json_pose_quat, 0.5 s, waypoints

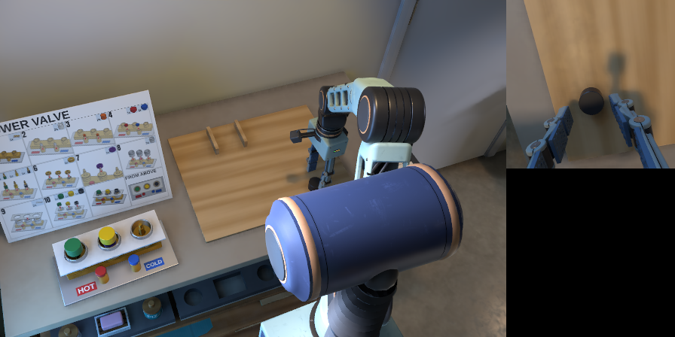R 436 -151 72, 0 0 -100, 100 4 0, 54. Base. Camera -262 390 1193, 55 -27 -79, -39 -92 5
{"arm": {"position": [0.436, -0.151, 0.072], "rotation": [0.001, 0.693, 0.721, -0.001], "gripper": 0.054}, "base": [0.000, 0.000, 0.000]}

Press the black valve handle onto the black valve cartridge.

{"arm": {"position": [0.437, -0.151, 0.045], "rotation": [0.001, 0.692, 0.722, -0.001]}}
